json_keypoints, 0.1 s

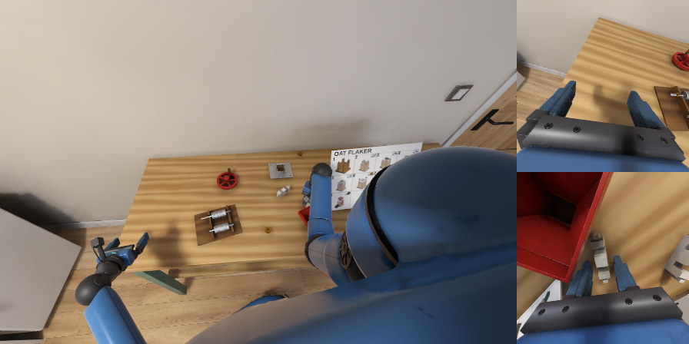R 401 -486 27, -4 6 -100, 83 56 0, 40. L 563 252 125, 78 -25 -57, -30 -95 0, 94. Base. Camera 97 -37 864, 55 -30 -78, -48 -88 0
{"right": {"points": [405.3, -492.8, 147.2, 375.9, -502.6, 27.4, 425.6, -469.4, 27.4]}, "left": {"points": [468.8, 282.1, 193.6, 545.5, 198.1, 125.0, 579.8, 306.8, 124.8]}, "base": [0.0, 0.0, 0.000]}

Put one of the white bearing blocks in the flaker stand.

{"right": {"points": [405.5, -492.9, 146.8, 387.7, -494.9, 27.1, 414.1, -477.3, 27.1]}, "base": [-0.1, 0.0, 0.000]}
